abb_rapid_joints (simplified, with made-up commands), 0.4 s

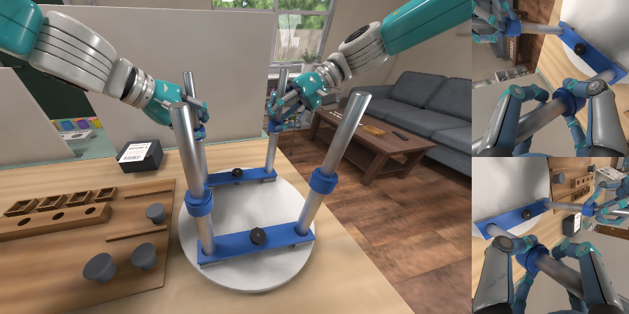R joints 87 55 -112 84 -7 33 129, 530 -157 1017, 11 75 -65, 76 36 54, 30, tips 0 -32 123, 12 0 117, 0 12 117, -33 0 123. L joints 91 41 -110 100 24 -14 125, 522 22 1017, 42 -64 -64, -85 -2 -53, 30, tips 0 31 123, 12 0 117, 0 -12 117, -33 0 123. Torso joints 562. Base. Head -8 36. Camera 164 -12 1172, 80 -11 -59, -14 -99 0
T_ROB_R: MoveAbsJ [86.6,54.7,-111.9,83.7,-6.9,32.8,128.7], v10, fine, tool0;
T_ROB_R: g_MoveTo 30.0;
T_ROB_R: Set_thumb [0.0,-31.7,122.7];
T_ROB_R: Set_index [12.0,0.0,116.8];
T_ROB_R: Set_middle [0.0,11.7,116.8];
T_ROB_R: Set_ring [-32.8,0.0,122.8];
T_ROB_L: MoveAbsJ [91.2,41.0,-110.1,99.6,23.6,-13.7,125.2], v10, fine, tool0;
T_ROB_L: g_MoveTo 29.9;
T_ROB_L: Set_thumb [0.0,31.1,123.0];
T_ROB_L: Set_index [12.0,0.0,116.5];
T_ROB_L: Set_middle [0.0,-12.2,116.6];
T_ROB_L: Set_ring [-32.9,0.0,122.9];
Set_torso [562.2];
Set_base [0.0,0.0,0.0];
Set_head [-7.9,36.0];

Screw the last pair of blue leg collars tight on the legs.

T_ROB_R: MoveAbsJ [88.8,57.8,-114.7,94.8,-3.6,13.9,135.5], v150, fine, tool0;
T_ROB_R: g_MoveTo 14.7;
T_ROB_R: Set_thumb [0.0,-17.5,118.0];
T_ROB_R: Set_index [12.3,0.0,117.0];
T_ROB_R: Set_middle [0.0,12.0,116.9];
T_ROB_R: Set_ring [-11.3,0.0,115.1];
T_ROB_L: MoveAbsJ [95.8,38.4,-118.6,90.5,22.5,8.9,119.8], v100, fine, tool0;
T_ROB_L: g_MoveTo 14.8;
T_ROB_L: Set_thumb [0.0,16.9,118.3];
T_ROB_L: Set_index [11.0,0.0,116.0];
T_ROB_L: Set_middle [0.0,-11.8,116.1];
T_ROB_L: Set_ring [-10.3,0.0,115.5];
